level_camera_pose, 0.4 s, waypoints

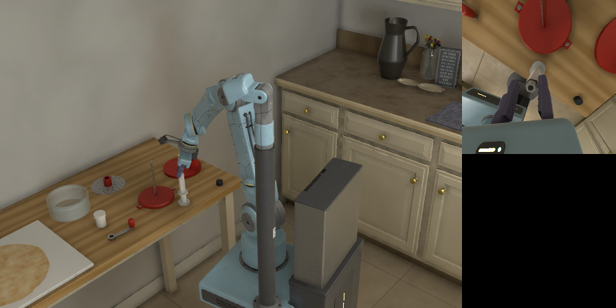R -239 1078 1762, -37 93 -1, -3 -1 100, 32. Base. Camera 1222, -2 50 86, 100 5 0
R440770690463593499497499600032 B500500500

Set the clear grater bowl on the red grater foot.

R423762686461592499497500600024
